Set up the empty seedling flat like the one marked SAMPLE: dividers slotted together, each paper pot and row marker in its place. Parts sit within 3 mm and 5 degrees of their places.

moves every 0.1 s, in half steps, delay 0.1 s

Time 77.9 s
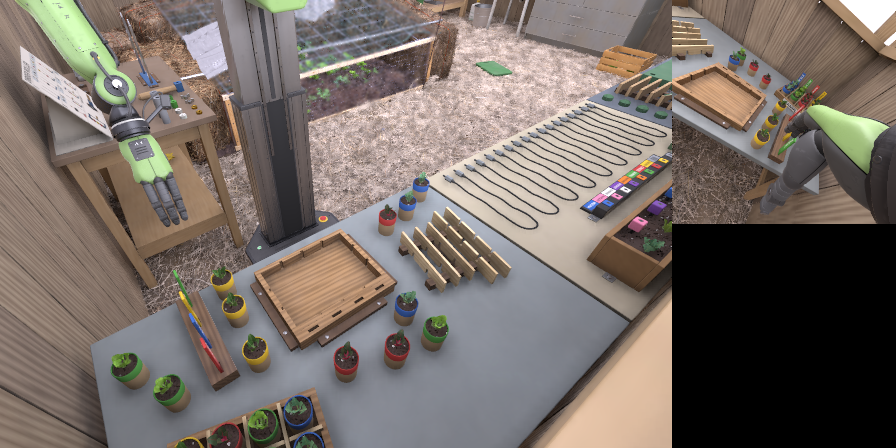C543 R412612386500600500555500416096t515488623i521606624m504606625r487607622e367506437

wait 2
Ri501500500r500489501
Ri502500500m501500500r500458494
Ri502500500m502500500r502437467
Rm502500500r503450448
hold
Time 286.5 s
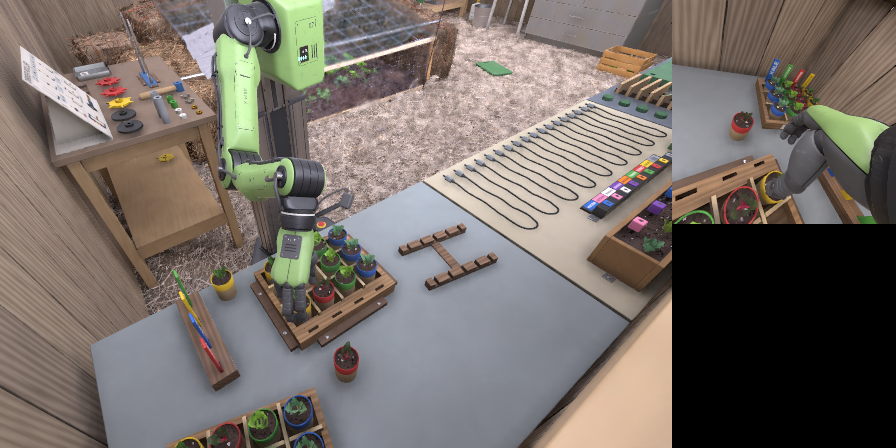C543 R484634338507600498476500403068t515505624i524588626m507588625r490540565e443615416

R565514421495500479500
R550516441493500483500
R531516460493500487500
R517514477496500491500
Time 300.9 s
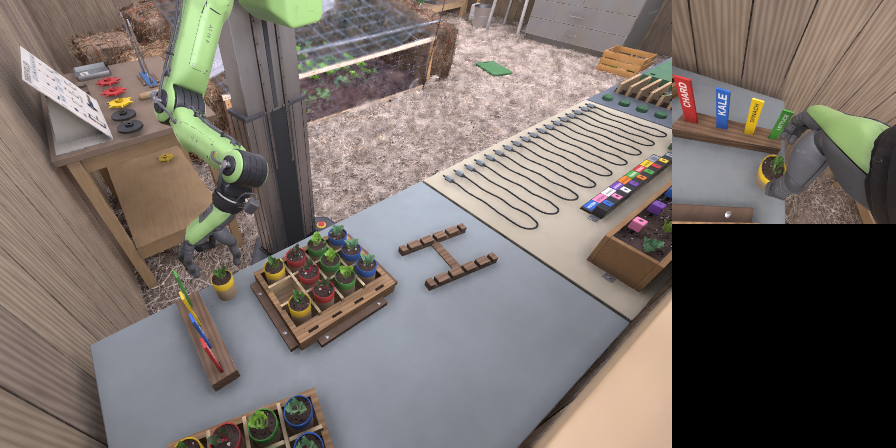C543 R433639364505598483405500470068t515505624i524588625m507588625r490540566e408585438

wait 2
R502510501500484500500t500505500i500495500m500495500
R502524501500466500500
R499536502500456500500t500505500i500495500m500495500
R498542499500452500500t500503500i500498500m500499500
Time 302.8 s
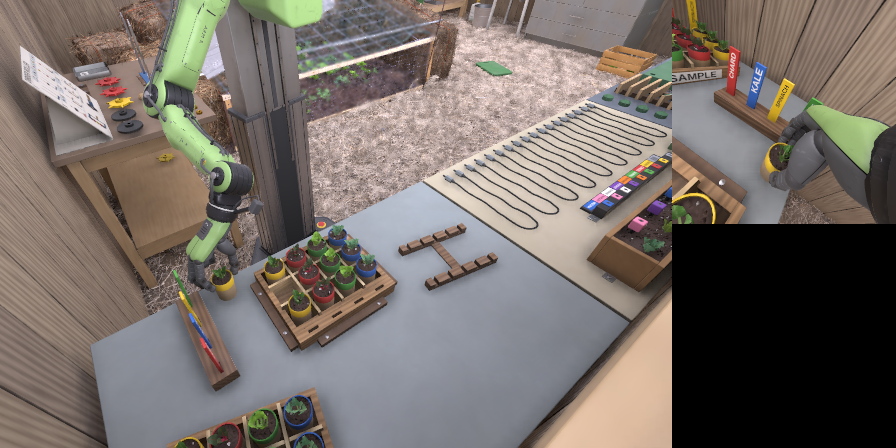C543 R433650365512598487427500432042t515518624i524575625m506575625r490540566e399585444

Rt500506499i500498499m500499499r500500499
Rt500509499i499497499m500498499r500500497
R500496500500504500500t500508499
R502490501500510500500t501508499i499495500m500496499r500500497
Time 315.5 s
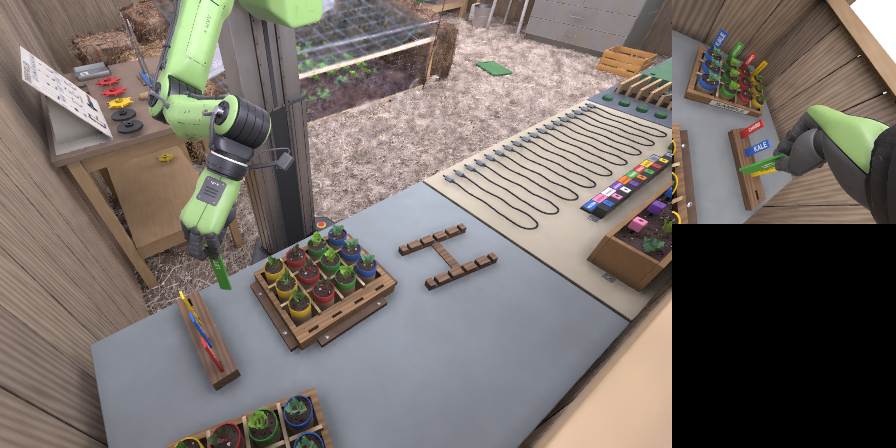C543 R445607347471596501475493403000t514538625i523551626m506555625r490543556e414577423

hold
R500498500500498500500
hold
R500500500500500500500
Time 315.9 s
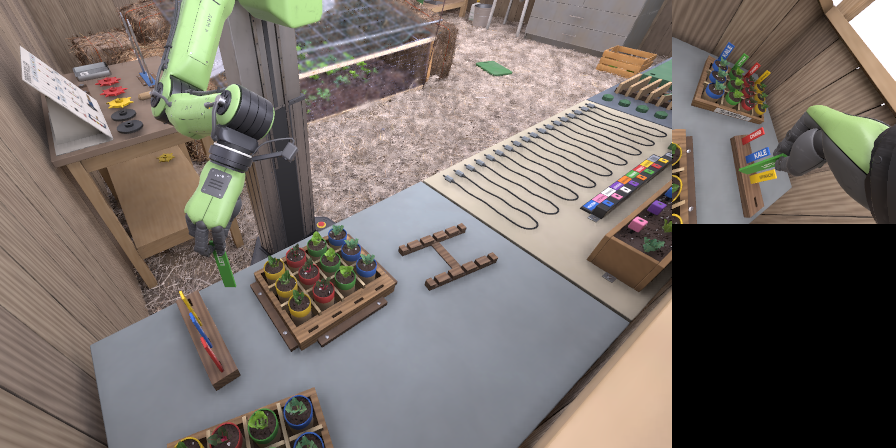C543 R447604346471596499479493403000t514538625i523551626m506555625r490543556e415577422

B500500504
B500500517
B500500534
R504498500 B500500550
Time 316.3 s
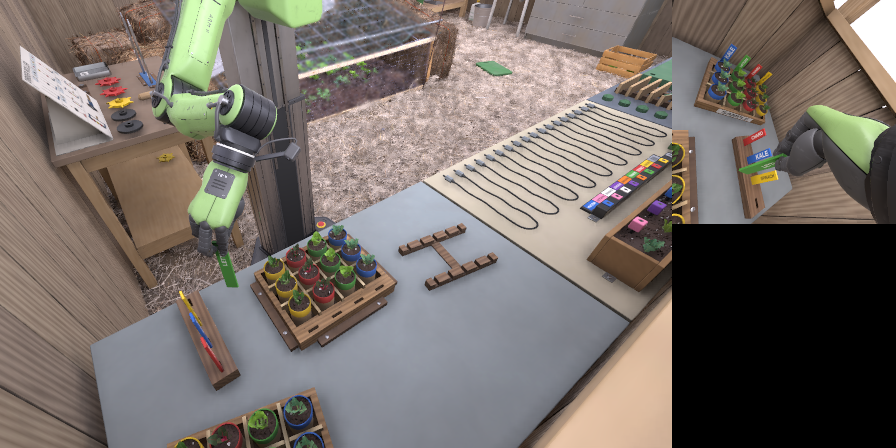C543 R450604346471596499481493402000t514538625i523551626m506555625r490543556e417577421

B500500560
R503500502 B500500565
B500500563
B500500557
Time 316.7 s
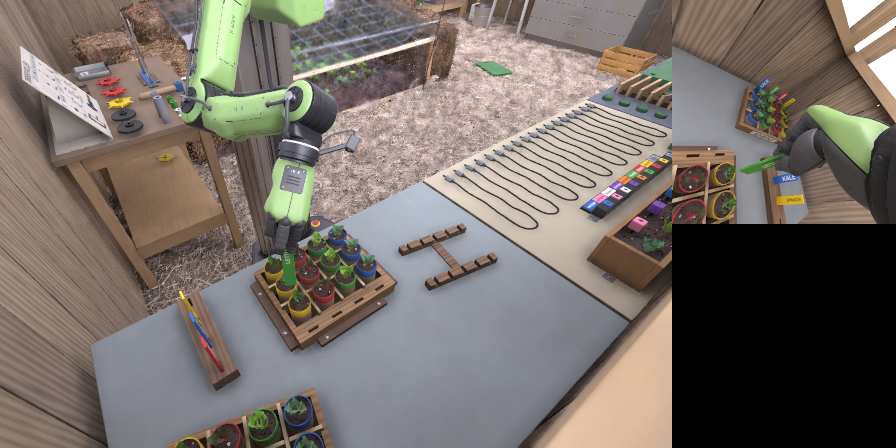C543 R481604348472596494498493400000t514538625i523551626m506555625r490543556e435577416

B500500545
B500500529
B500500512
R496500498t506518494
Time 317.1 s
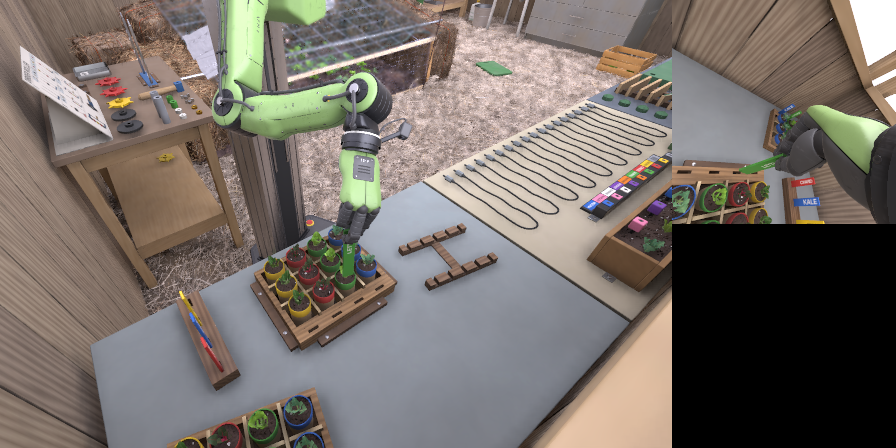C543 R505604353473596490512493401000t514538625i523551626m506555625r490543556e450577414

hold
hold
hold
hold
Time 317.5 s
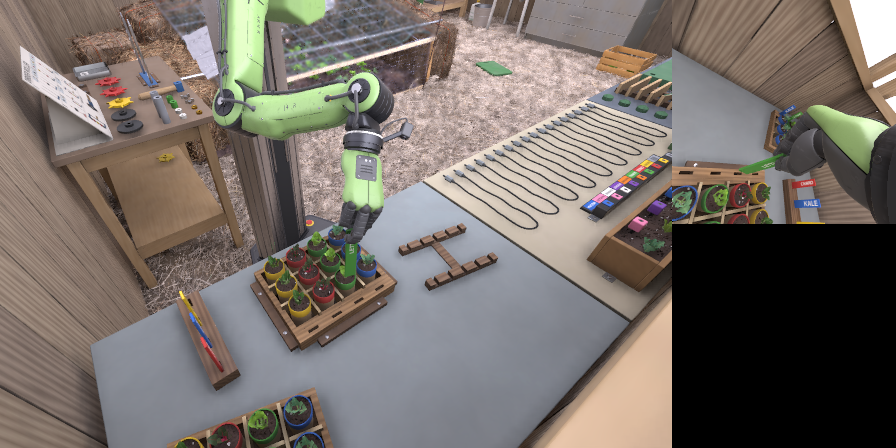C543 R505604353473596490512493401000t514538625i523551626m506555625r490543556e450577414

R503512500500496500500
R506526500500490500500
R508544500500484500500
R514560501500478500500
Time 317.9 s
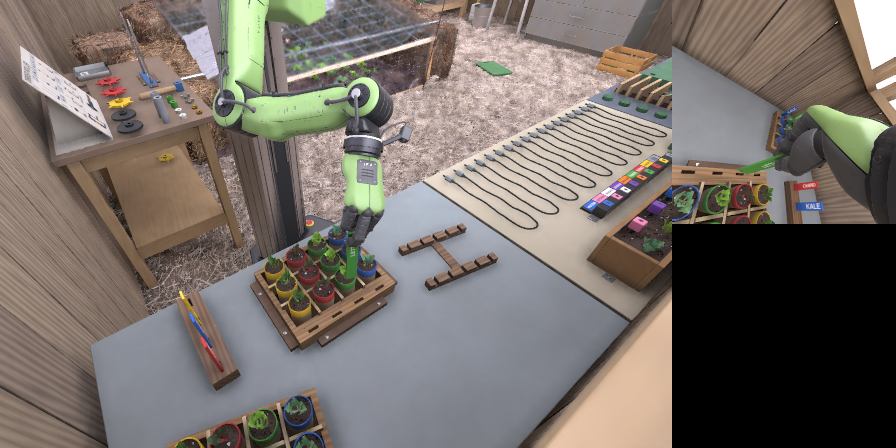C543 R506607353473596489515493401000t514538625i523551626m506555625r490543556e450577415

R515566502500476500500
R514564503500476500500
R511550503499480499500
R507534502499488499500
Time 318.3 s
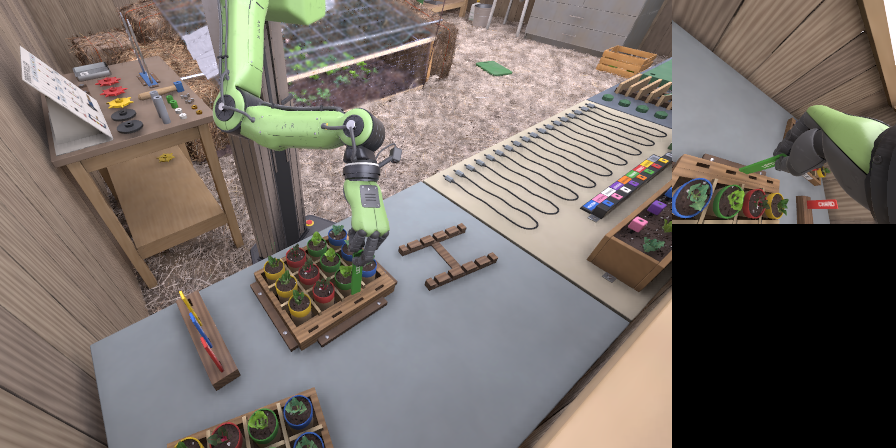C543 R509620353475596485532493405000t514538625i523551626m506555625r490543556e448581419

R504514502500494500500
R501504501500498500500
R501500501
hold
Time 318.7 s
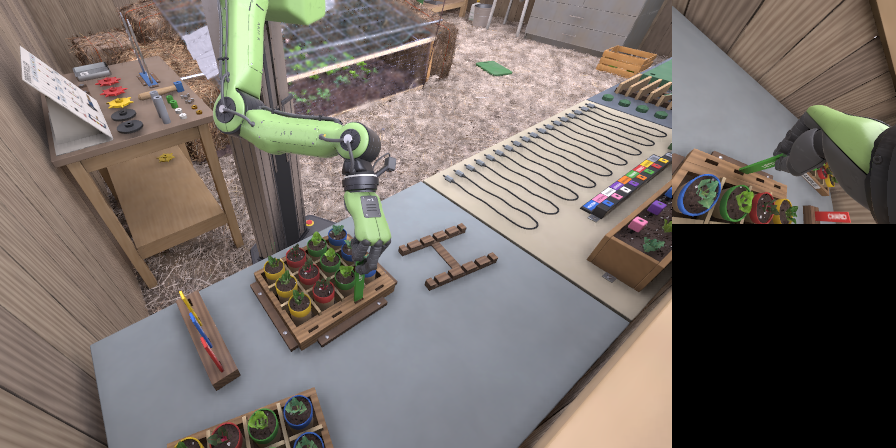C543 R510625353476596483538493408000t514538625i523551626m506555625r490543556e447583421

hold
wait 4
R501506501500496500500
R504512504501494501500
R503512503501496501500
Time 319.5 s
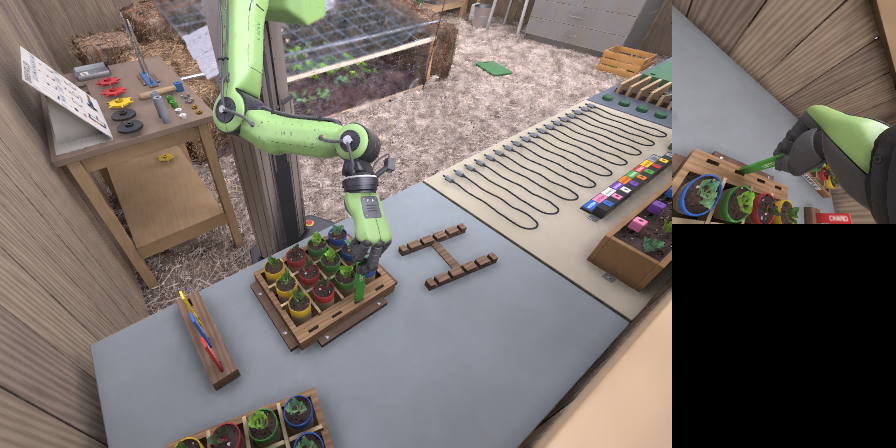C543 R510626353477596483539493408000t514538625i523551626m506555625r490543556e447583421

R501506501
R500504500
R500506500
R500506500t505518493i500496498m500495498
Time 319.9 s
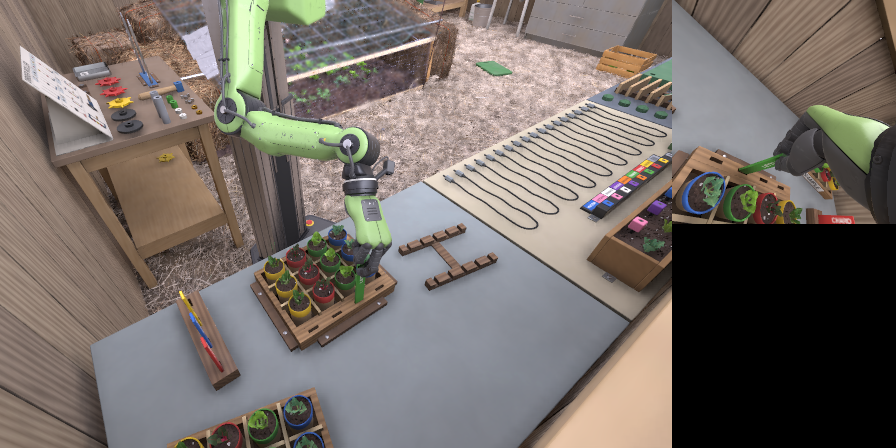C543 R510627353477596483540494409000t514538625i523551626m506555625r490543556e447583422

R500504500
R500504500500500500500
hold
hold
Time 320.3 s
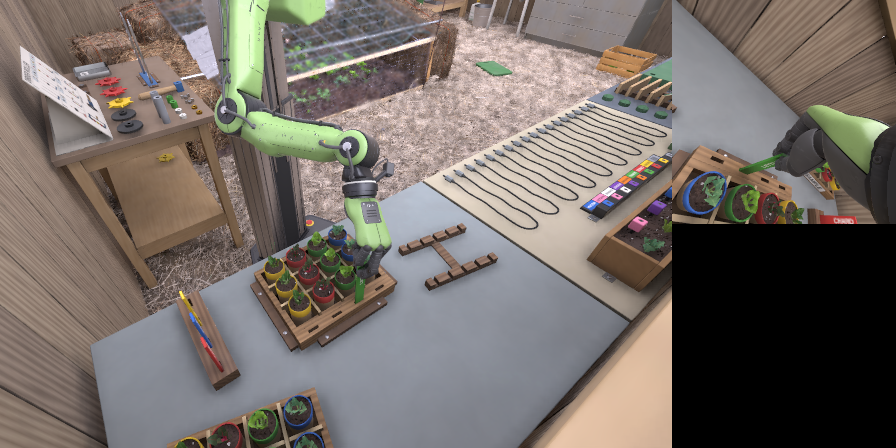C543 R510628353477596483540494409000t514538625i524551626m506555625r490543556e447584422

hold
R501502501
R501514501e500516500
R500526500e500528500
R500528500e500530500
R500516500e500516500
